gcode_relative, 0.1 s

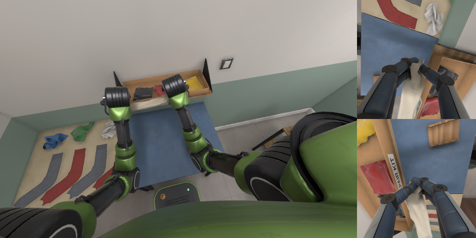R 566 -88 1231, 17 0 -98, -98 6 -17, 0, tips 0 -5 146, 12 -2 146, -12 8 148. L 561 162 1231, 18 12 -98, 97 17 20, 0, tips 0 8 146, 12 -5 147, -12 -7 147. Base. Camera 100 -16 1789, 51 -12 -85, -23 -97 0

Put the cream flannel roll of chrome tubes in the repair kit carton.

T1 G91 G1 X14.8 Y-1.3 Z5.7 A-0.1 B-0.6 C0.0 S0.0
T2 G91 G1 X14.6 Y-1.3 Z5.5 A0.3 B-0.2 C-0.1 S0.0
